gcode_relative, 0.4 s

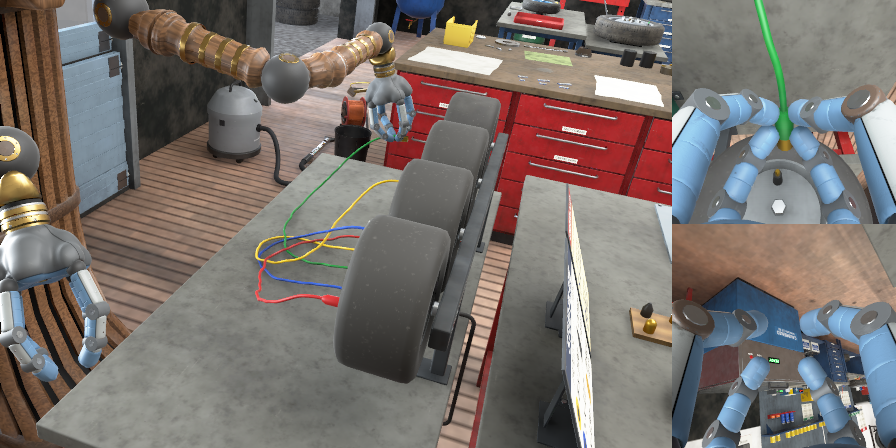R 571 -562 253, 53 -33 -78, 85 16 51, 47, tips 0 -33 179, 33 0 179, 0 33 179, -33 0 179. L 709 638 218, 30 6 -95, -70 70 -17, 17, tips 0 19 174, 18 -1 175, 3 -18 175, -20 1 176. Base. Camera 1065 -1056 829, -25 84 -47, 94 34 10

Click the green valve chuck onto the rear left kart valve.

T1 G91 G1 X-0.2 Y0.5 Z0.4 A0.0 B0.0 C0.0 S46.8
T2 G91 G1 X47.6 Y-4.6 Z-4.1 A-2.9 B3.4 C-2.3 S1.9
T2 M100 (thumb) 0.0 -0.7 -0.1
T2 M100 (index) 0.4 1.8 0.8
T2 M100 (middle) -2.2 -1.0 0.0
T2 M100 (ring) 0.8 -0.9 -0.8
